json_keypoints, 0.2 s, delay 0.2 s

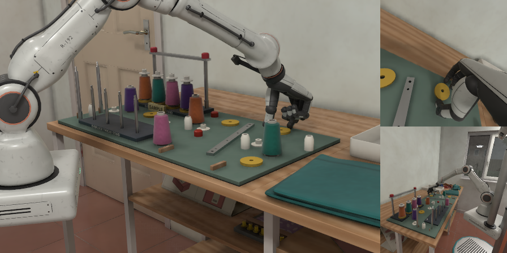R 776 234 25, -6 11 -99, 88 47 -1, 39, tips 21 25 167, 21 108 169, 9 62 106, -14 57 94, -30 55 84. Base. Camera 281 -1173 466, 15 95 -28, 99 -17 -3
{"arm": {"points": [783.6, 220.6, 143.9, 750.1, 219.8, 25.0, 802.0, 247.3, 24.7], "thumb": [21.0, 24.9, 167.3], "index": [21.0, 107.8, 168.8], "middle": [8.8, 62.0, 106.0], "ring": [-14.4, 57.2, 94.0], "little": [-30.2, 55.3, 84.4]}, "base": [0.0, 0.0, 0.000]}

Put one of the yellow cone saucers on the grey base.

{"arm": {"points": [783.5, 219.5, 136.6, 754.1, 221.3, 17.7, 797.8, 244.4, 17.5], "thumb": [23.3, 33.0, 156.8], "index": [23.5, 99.8, 157.3], "middle": [9.0, 62.0, 105.9], "ring": [-14.5, 57.3, 94.3], "little": [-29.8, 55.2, 84.7]}, "base": [-0.3, 0.0, 0.000]}
